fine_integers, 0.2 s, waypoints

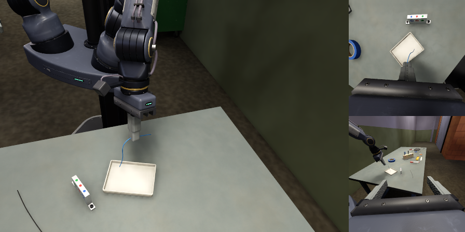R 382 -67 268, 52 82 -25, 85 -52 5, 110. L 418 415 125, 29 14 -95, -44 -86 -26, 0. Camera 783 602 589, -71 -17 -69, -34 94 11
38208,-6699,26826,-18289,-10765,-14568,11000,41778,41457,12454,-28198,7234,-3712,0

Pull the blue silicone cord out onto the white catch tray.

38184,-6717,26849,-18282,-10767,-14581,11000,41778,41452,12458,-28198,7235,-3715,0
